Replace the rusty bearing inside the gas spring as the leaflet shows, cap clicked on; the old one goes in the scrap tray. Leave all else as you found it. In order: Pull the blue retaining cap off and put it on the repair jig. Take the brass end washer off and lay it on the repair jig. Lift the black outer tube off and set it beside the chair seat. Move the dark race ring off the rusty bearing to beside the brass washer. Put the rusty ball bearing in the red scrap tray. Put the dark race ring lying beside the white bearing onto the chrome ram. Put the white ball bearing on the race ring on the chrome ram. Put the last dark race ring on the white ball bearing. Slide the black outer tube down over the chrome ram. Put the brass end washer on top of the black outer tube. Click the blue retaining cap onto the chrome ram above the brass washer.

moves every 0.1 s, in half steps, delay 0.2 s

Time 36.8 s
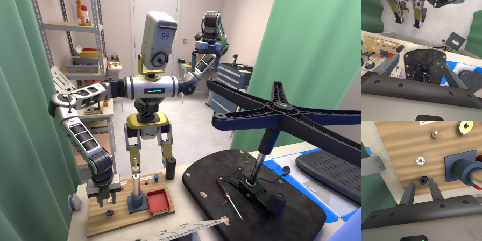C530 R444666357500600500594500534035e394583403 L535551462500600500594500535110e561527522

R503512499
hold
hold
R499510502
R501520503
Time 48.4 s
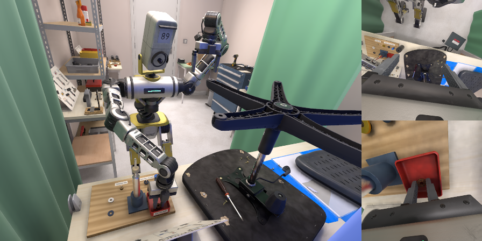C530 R493675366487599495593514533022e444596406 L535551462500600500594500535110e561526522

hold
hold
R500496500
R500484500
R499468502
R499448509
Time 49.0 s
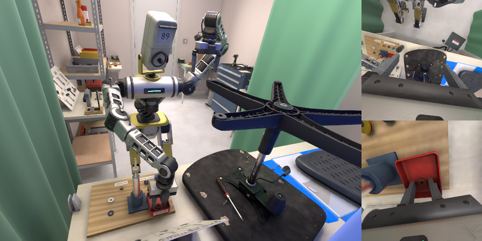C530 R493675366487599495593514533033e444596406 L535551462500600500594500535110e561527522

R498438522
R490454553e461444487
R484480585e456452486
R478496602
R470498602501500498503
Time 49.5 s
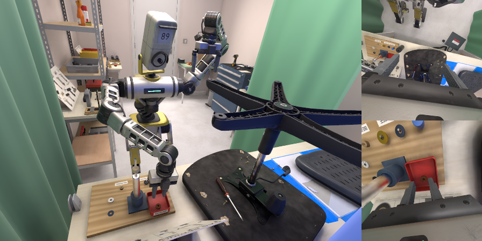C530 R492663371487599495593514533033e437585403 L535551462500600500594500535110e561527522

R446502584
R423502558502500497500
R406502521504500493500
R398502489505500492500
R395502471504500493500
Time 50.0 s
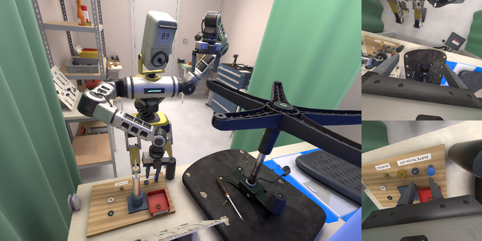C530 R480662395489599495593513534036e421577400 L535551462500600500594500535110e561526522

R397500465504500493500e394496520
R400500460504500493500e399496528
R406500450503500492500
R426502429502500494500
R454500409502500497500
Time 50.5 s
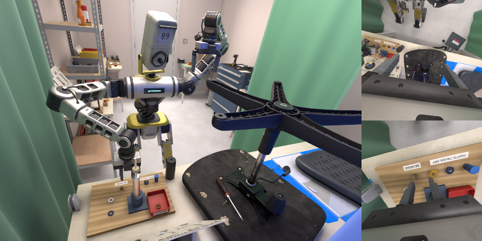C530 R452662388496600499594504534036e391576404 L535551462500600500594500535110e561526522

R491500399
R517504402500500500500
R526516419
R522530443
R512536470
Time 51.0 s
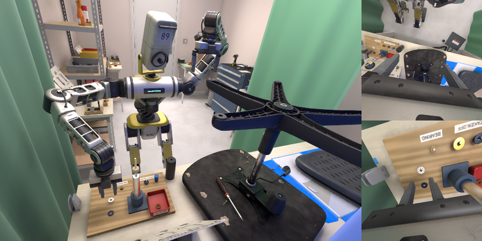C530 R443662364500600500594500534036e390581404 L535551462500600500594500535110e561527522

R506534490
R503520499
hold
R500500500
hold
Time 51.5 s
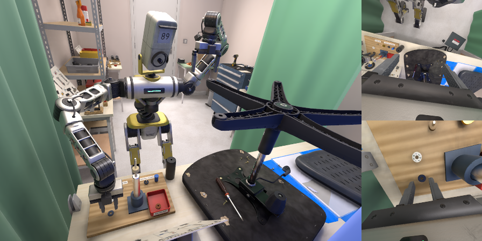C530 R446670356500600500594500534036e398587401 L535551462500600500594500535110e561527522

R500502500
R500508500
R501516498
R501524498e512504496
R500528500e511510498
R500522500
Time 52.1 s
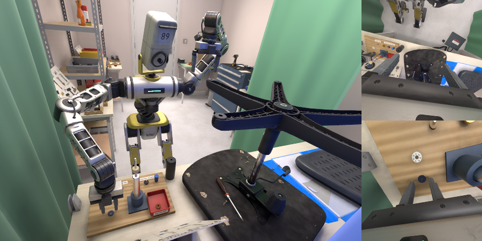C530 R446673356500600500594500534036e399588401 L535551462500600500594500535110e561527522

R502518501
hold
hold
hold
R498500499500500500464
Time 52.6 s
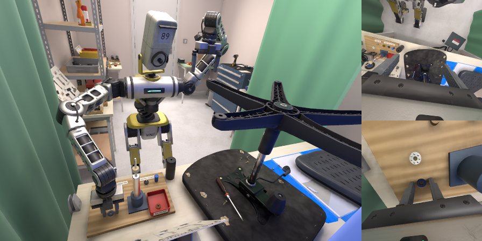C530 R446677356500600500594500534036e400590401 L535551462500600500594500535110e561526522

hold
hold
hold
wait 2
R500484500
R500464500
